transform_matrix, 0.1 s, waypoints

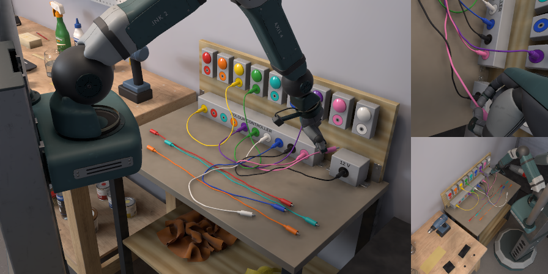R 648 -28 987, 24 -58 -78, 48 77 -42, 0, tips 17 37 106, 19 54 108, 7 45 62. Base. Camera -62 -852 1656, 35 79 -51, 91 -41 -1
matrix: -0.843 0.479 0.244 0.648 0.269 0.769 -0.580 -0.028 -0.465 -0.423 -0.777 0.987; gripper: 0.000; thumb: 0.017 0.037 0.106; index: 0.019 0.054 0.108; middle: 0.007 0.045 0.062
base: 0.000 0.000 0.000

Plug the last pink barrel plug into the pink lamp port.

matrix: -0.900 -0.009 0.435 0.679 -0.276 0.785 -0.554 0.015 -0.337 -0.619 -0.710 1.014; gripper: 0.001; thumb: 0.019 0.045 0.103; index: 0.021 0.046 0.104; middle: 0.007 0.045 0.063
base: 0.000 0.000 0.001
